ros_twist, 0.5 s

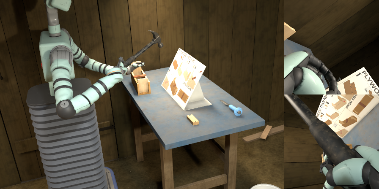R 321 -193 379, -12 95 30, 71 29 -64, 0, tips 33 55 80, 18 29 63, -2 28 60. L 557 216 196, 87 -46 19, -49 -86 13, 0, tips 15 -35 90, 16 -43 91, 6 -38 55. Base. Camera 79 -1898 973, 18 89 -42, 97 -24 -8

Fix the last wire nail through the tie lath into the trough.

right_twist: {linear: {x: 0.001, y: -0.005, z: -0.001}, angular: {x: 0.00, y: 0.00, z: 0.00}}
right_gripper: {position: 0.000}
right_thumb: {thumb_x: 0.000, thumb_y: 0.000, thumb_z: 0.000}
right_index: {index_x: 0.000, index_y: 0.000, index_z: 0.000}
right_middle: {middle_x: 0.000, middle_y: 0.000, middle_z: 0.000}
left_twist: {linear: {x: 0.001, y: -0.004, z: 0.001}, angular: {x: 0.00, y: 0.00, z: 0.00}}
left_gripper: {position: 0.000}
left_thumb: {thumb_x: 0.000, thumb_y: 0.000, thumb_z: 0.000}
left_index: {index_x: 0.000, index_y: 0.000, index_z: 0.000}
left_middle: {middle_x: 0.000, middle_y: 0.000, middle_z: 0.000}
cmd_vel: {linear: {x: -0.032, y: 0.052}, angular: {z: 0.128}}
